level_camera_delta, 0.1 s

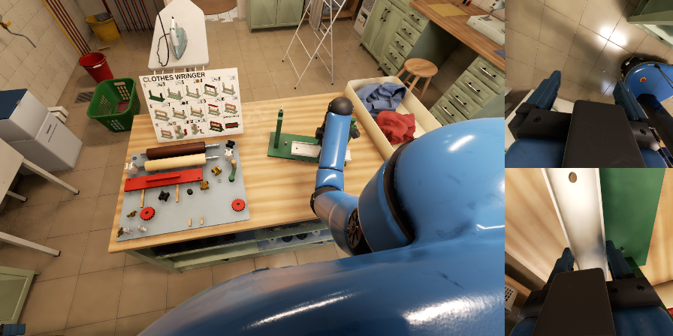R 289 695 544, 0 100 0, 16 0 99, 58. L -730 777 -84, 0 100 0, 91 0 42, 94. Base. Head -25 57. Camera 1619, 0 84 55, 100 0 0

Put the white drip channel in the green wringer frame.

R497501502500500500490 L500500500 B500500500
